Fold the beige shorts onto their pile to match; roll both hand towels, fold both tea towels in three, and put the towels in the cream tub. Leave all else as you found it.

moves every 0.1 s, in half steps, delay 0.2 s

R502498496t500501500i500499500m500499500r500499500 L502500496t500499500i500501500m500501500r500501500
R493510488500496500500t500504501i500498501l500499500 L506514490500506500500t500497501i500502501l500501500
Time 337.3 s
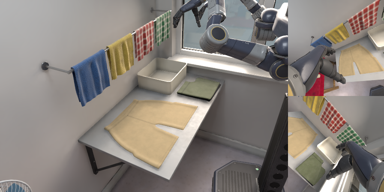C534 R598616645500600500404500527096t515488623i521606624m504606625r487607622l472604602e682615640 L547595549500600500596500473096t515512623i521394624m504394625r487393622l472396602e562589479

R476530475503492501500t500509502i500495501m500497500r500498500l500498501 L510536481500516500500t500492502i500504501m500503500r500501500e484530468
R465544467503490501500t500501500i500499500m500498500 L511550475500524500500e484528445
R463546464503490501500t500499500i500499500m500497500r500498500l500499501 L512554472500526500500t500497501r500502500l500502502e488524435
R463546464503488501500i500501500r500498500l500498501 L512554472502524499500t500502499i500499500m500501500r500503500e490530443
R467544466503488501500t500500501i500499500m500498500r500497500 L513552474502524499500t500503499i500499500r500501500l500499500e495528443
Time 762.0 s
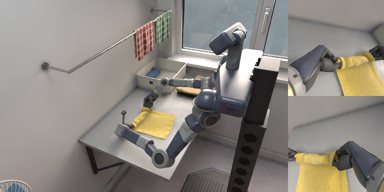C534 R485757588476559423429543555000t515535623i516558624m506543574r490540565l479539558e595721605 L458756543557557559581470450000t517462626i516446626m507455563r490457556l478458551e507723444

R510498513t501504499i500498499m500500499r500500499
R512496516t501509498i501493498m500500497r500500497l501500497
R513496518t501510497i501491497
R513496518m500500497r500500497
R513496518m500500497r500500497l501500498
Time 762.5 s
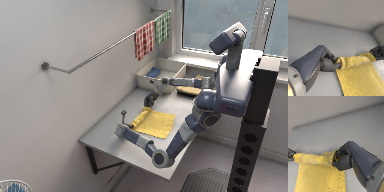C534 R487756591476559423429543555000t515537623i516557624m506543573r490540565l479539559e596721605 L458756543557557559581470450000t517462626i516446626m507455563r490457556l478458551e507723444

R514496520i501496499m500500497r500500497l500500498
R515496521t500504499m500500497r500500497l500500498 L501500497498500501500
R516494523i500497499m500500497r500500497l500500498 L501502495
R516490523t500502500i500499500m500500497l500501498 L501504495
R515490521t499492502i498507502m500500503r500500503l500500503 Lt499488496i502510496m500500503r500501502l500501501
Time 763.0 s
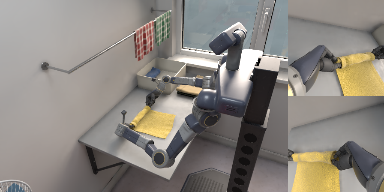C534 R490756596476559423429543555000t516540623i517555624m506544569r490540560l479539555e599721606 L458756543557558558581470450000t517462626i516447626m507455563r490457556l478458551e507723444

R515490521l500499503 Lt498494497i501504498m500501506r500501504l501501503
R510494513l500499503 Lt498505499i499493500m500501510r500503507l501502507
Ri500502501m500500502r500500502l500500502 Lt497507499i499494499m500501508r500502508l500501505
Rm500500502r500500502 Lt497507500i499494499m500500505r500501505
Rm500500502r500500502l500500502 Lt499505500i500495499r500500502l500500502
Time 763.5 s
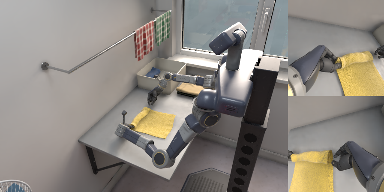C534 R493754602476559423429543555003t515534624i516560625m507544570r490540562l479539556e601720608 L458757542557558558581470450000t517462625i516444626m507456569r490459560l479460554e507723444

Rm500500502r500500502 Li499495500r500500501
Rm500500502l500500502 Lt499504500r500500501
Rr500501501 L499498494t500499500i500499500l501500501
L495498487t501494499i501504499m500500498r500500498l501500499
L492496482t501490498i501508498m500500497r500500497l501500497
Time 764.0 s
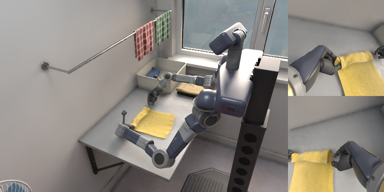C534 R493754602476559423429543555004t515533624i516561626m507544573r490540565l478539559e601720608 L458757542557558558581470450003t515466623i516440624m507456574r490460565l478461559e507723444

L492494482m500500497
L492494482m500500497r500500497l500500498
R502498499 L491494480m500500497r500500497l500500498
L490492478t500496499i500503499m500500497l500500498
L489490477t500498500i500501500m500500497r500500497l500499498
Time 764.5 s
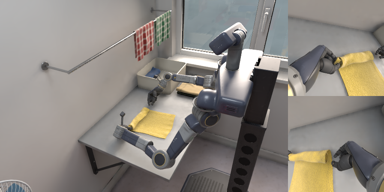C534 R493754602476559423429543555004t515533624i516561626m507544574r490540566l478539560e601720608 L456756538557558558581470450000t515461623i516443624m507456570r490460562l479461556e507722442

L487488473t500499500i500500501m500500497r500499498
L488486475t500501500m500500499
L491490484m500500501r500499501l500500501
L499496494m499500503r500500502l500501502
Li500499500m499500503r500500503l500501503
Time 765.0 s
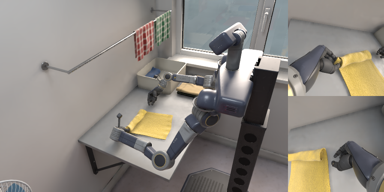C534 R493754602476559423429543555004t515533624i516561626m507544574r490540566l478539560e601720608 L452753532557558558581470450000t515462624i516442625m507456566r490459559l479460553e506721440

Lm500500503r500500503
R502496499t500498500i499502500 Lt500500501m500500503l501500502
R504488495 Lr500500502
R508478493t500497500i499503500 Ll500500501
R506466494t500496500i500504500 Lm500500501l500500501
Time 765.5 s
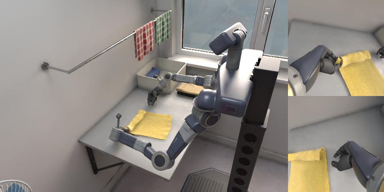C534 R493754601476559423429543555005t515533624i516561626m507544574r490540566l478539560e601720608 L452753531557558558581470450000t515462624i516441625m506456570r490459563l479461557e506721440

R500456493494502501500e493494504 Lr500500501
R485446481466512506500t500495500i500505500
R466438469436522509500t501497500i500503500 Lm500500501
R448426454422528513500t501495500i500505500
R435414440420528514500t500498500i500502500 Ll500500501
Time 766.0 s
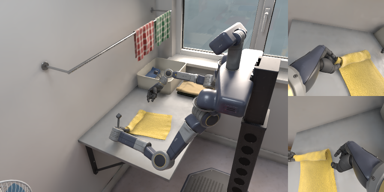C534 R492743599472550418430548553013t515527624i515566626m507544574r490540566l478539560e601719608 L452753531557558558581470450000t515462624i516441625m506456572r491459564l479461558e506721440

R440414440420528514500t500495500i500505500
R454424448419528512500t500497500i500503500
R472436460411524510500t500494500i500506500
R486444471404520510500t500497500i500502500
R492450474401518509500t500494500i500506500
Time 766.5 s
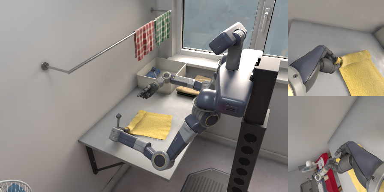C534 R476719584447479418434571524021t515522624i515572626m507544574r490540566l478539560e595728598 L452753531557558558581470450000t515462624i516441625m506456573r491459565l479461559e506721440

R495454475401516509500t500497500i500502500
R496464477401516509500t500494500i500506500
R498476480402514506500t500498500i500502500
R501490490407500491500t500494500i500507500
R502498499414480478500t500497500i500503500
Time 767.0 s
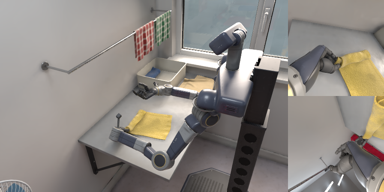C534 R472703580441422479429562468031t515515624i515578626m507544574r490540566l478539560e596739578 L452753531557558558581470450000t515462624i516441625m506456573r491459565l479461559e506721440

R500498507416472475500t500493500i500506500
R497496511418470474500t500496500
R499498510417468472500t500494500i500506500
R501500509417472472500t500495500e509474567
R502510508430488467500t500494500i500506500
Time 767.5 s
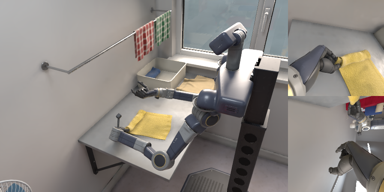C534 R470702582425442531447526419042t515508625i515586626m507544574r490540566l478539560e599740577 L452753531557558558581470450000t515462624i516441625m506456573r491459565l479461559e506721440

R503522505445502458500t500498500i500502500
R505542504449508451500t500495500i500505500
R505570504446510446500t500497500i500502500
R503582505445510444500t500494500i500506500
R500578504444510443500t500497500i500502500
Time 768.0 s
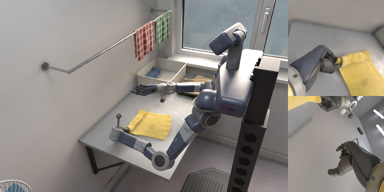C534 R470710584411497546455486412052t515501625i515592626m507544574r490540566l478539560e601723605 L452753531557558558581470450000t515462624i516441625m506456573r491459565l479461559e506721440

R498568504436518454500t500495500i500505499
R496556498426530469500t500497500i500502500
R495550487418538478500t500495499i500506499
R491546480416540482500t500498500i500501500
R489544477418540483500t500495499i500505499
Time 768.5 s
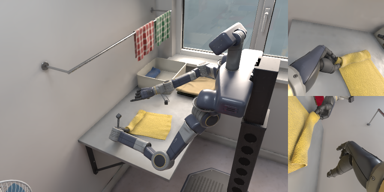C534 R470733585431562539432464437063t515494625i515600625m507544574r490540566l478539560e591699619 L452753531557558558581470450000t515462624i516441625m506456573r491459565l479461559e506721440

R488542472418540483500
R491530477440528488500
R497512490476512495500
R502500499
hold
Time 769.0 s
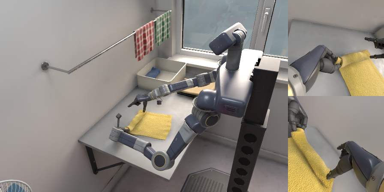C534 R467746577452588501412452499070t515488623i515604624m507544574r490540566l478539560e587715608 L452753531557558558581470450000t515462624i516441625m506456573r491459565l479461559e506721440

hold
hold
hold
Rt517509502i501506498m499500505r500500502
Rt548539497i504517492m498511532r500498515l501499506
Rt559569479i508531481m497554551r496523547l497508530
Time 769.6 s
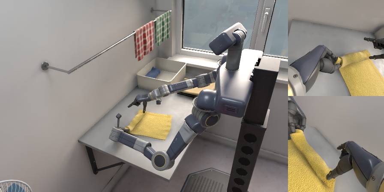C534 R467746577453588501412453501071t515488623i515604624m507544574r490540566l478539560e587715608 L452753531557558558581470450000t515462624i516441625m506456573r491459565l479461559e506721440

Rt537588459i509531477m498597528r493574548l487544543
Rt498579455i508524479m500596493r491604512l478575523
Rt481549470i504512488r496580484l483572495
Rt482522487i502506493m501517487l495542481
Rt491508496m500505495r501509491l501513490
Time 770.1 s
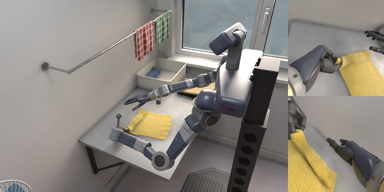C534 R467746577453588501412453501036t572590582i526638603m504643611r482626613l461596603e587715608 L452753531557558558581470450000t515462624i516441625m506456573r491459565l479461559e506721440

R502504499t494503499r500503497l501505495
R500534500497500499500
R498566501t499501500
R499576498497500502500
R500570500497500502500t500501500
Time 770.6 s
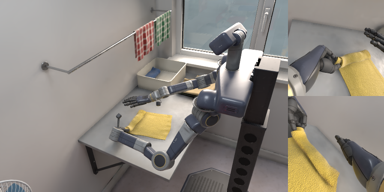C534 R467751577453588500412453501029t557603575i526640601m504653602r482645597l460622585e587716607 L452753531557558558581470450000t515462624i516441625m506456573r491459565l479461559e506721440

R500556500497500499500t499500500
R502544499497500499500t499500500
R502534499t495502500
R501526502t498501500
R503522501t495502500
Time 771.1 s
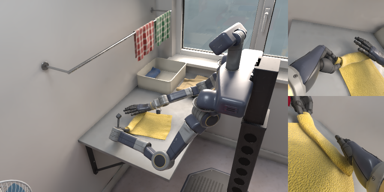C534 R467768577453588497412453502028t557603574i526640601m504653602r482645597l460623585e589724600 L452753531557558558581470450000t515462624i516441625m506456573r491459565l479461559e506721440

R502516499t501500500
R502512499
R502508499
Rt499500500
Rt501499500
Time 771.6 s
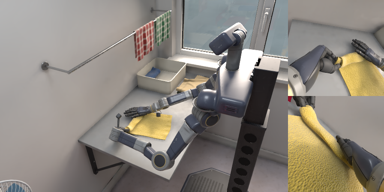C534 R466773577453588497412453502027t555604574i526640601m504653602r482645597l460623585e589727597 L452753531557558558581470450000t515462624i516441625m506456573r491459565l479461559e506721440

hold
hold
hold
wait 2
Rt499501500 L495496496
L491496492
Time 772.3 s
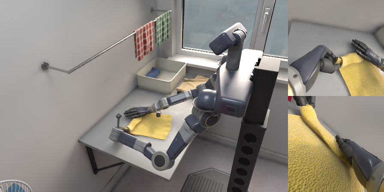C534 R466774577453588497412453502028t556603574i526640601m504653602r482645597l460623585e589727596 L452753531557558558581470450000t515462624i516441625m506456573r491459565l479461559e506721440

L490494490
L489492488
L488490486
Rt500500501 L489490485
L488488484
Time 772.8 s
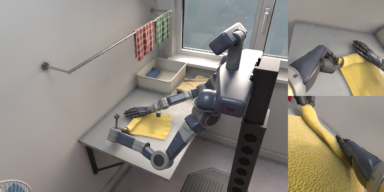C534 R466773577453588497412453502027t556604574i526640601m504653602r482645597l460623585e589727596 L449752529557558558581470450000t515462624i516441625m506456573r491459565l479461559e505719440

Rt501499501 L486484483t500505500i499498500m500500501r500500502l500500501
L485482481
L486484483m500500501
Rt499501500 L491490489
hold
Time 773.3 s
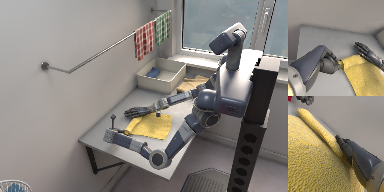C534 R466773577453588497412453502028t557603575i526640601m504653602r482645597l460623585e589727596 L445749524557558558581470450003t515466624i516440625m506456574r491459566l478461560e503717439

Rt500500499
hold
Rt499500500
Rt499501500
L503498501
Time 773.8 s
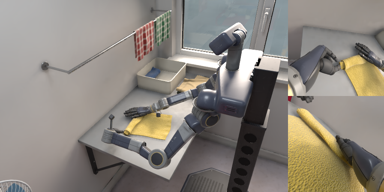C534 R466773577453588497412453502028t556604574i526640601m504653602r482645597l460623585e589727596 L443748523557558558581470450005t515467624i516439625m506456574r491459566l478461560e502716438

L504498502
Rt499500500
hold
hold
hold
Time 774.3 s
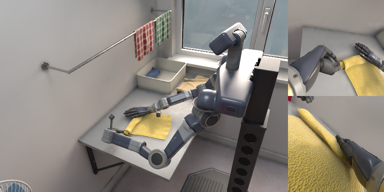C534 R466773577453588497412453502027t555604574i526640601m504653602r482645597l460623585e589727596 L444747523557558558581470450005t515467624i516439625m506456574r491459566l478461560e502716438

L498464520514480476500t500503500i500497500
L491430540527462454500t500504500i499495500
L491422544530456448500t500505500i499494500
Rt501500501 L496426541530454448500t500504500
L498428536532454447500t500505500i500495500
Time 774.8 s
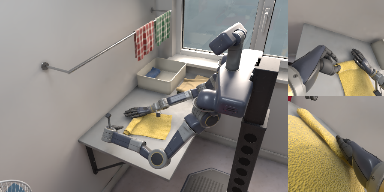C534 R466774577453588497412453502027t555604574i526640601m504653602r482645597l460623585e589727596 L442739528556541571582460458008t515470624i515437625m506456574r491459566l478461560e502716439

L499430531532456444500t500504500
Rt501500500 L501430525537466432500t500506500i500494500
Rt499500500 L503432521546478420500t500504500i500496500
Rt501500500 L506434522550482415500t500506500i500494500
Rt497501500 L508436521552482414500t500504500
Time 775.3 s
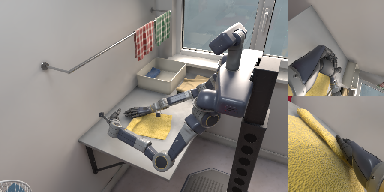C534 R466773577453588497412453502028t556604575i526640601m504653602r482645597l460623585e589727596 L440718538530489595564429471018t515476624i515430625m506456574r491459566l478461560e507722440

Rt495502500 L508448518552482414500t500506500i500494500
Rt497501500 L507466517549482416500t500504500i500497500
Rt501500500i500503496 L503486517544482421500t500506500i500494500
L497502515540484426500t500504500i500497500
L496510516538484430500t500506500i500494500
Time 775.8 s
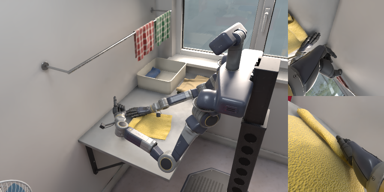C534 R466773577453588497412453502027t553605574i526640601m504653602r482645597l460623585e589727596 L439701543481438577507421438030t515484624i515422625m506456574r491459566l478461560e514730445

L496512516536484431500t500503500i500497500
L497516515535484429500t500506500i500494500
L503520512537486428500t500503500i500497500
L516534507541494419500t500507500i500494500
L530550504545504409500t500503500i500497500
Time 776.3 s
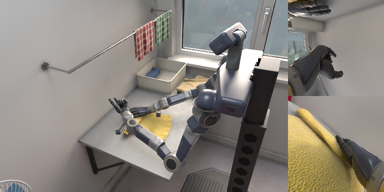C534 R466774577453588497412453502028t556604574i526640601m504653602r482645597l460623585e589727596 L435704547429448546475458413040t515491624i515415625m506456574r491459566l478461560e522735449

L545570502547510406500t500507500i500493500
L552584502548512403500t500504500i500497500
L548584502546512404500t500507500i500493500
Rt499500500 L539574500545506407500t500504500i500496500
L528558500537490412500t500506500i500494500
